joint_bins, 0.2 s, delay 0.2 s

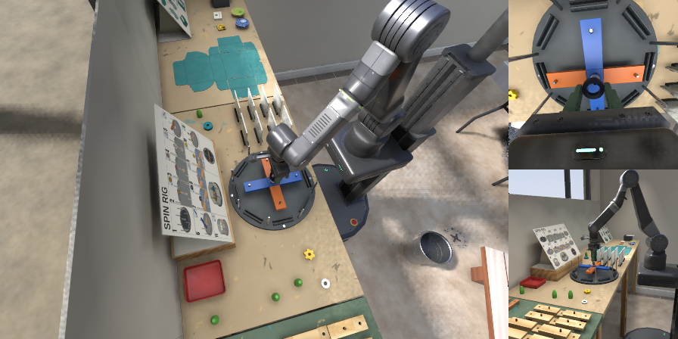R joints -16 34 102 0 45 20, 476 50 123, 0 0 -100, -8 -100 0, 41. Torso joints 522. Base. Camera 692 405 917, -17 -45 -88, -95 31 2

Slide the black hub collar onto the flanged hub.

128 130 128 128 126 128 68 128 128 128 128
